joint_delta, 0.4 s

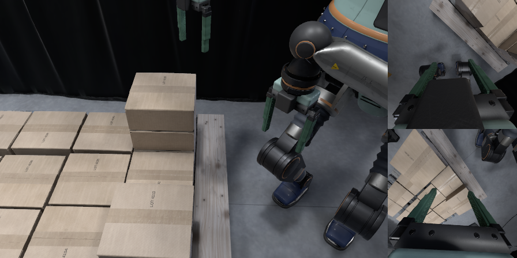R joints -3 109 -22 124 93 -59 30, 295 -410 775, 0 0 -100, 0 100 0, 80. L joints 41 -4 -66 89 38 -107 73, 341 -66 691, 0 0 -100, 0 -100 0, 80. Torso joints 238. Camera 798 138 1159, -49 -53 -69, -73 68 -1

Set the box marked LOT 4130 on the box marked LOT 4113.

R507503479466497508426500 L494503483526487531477500
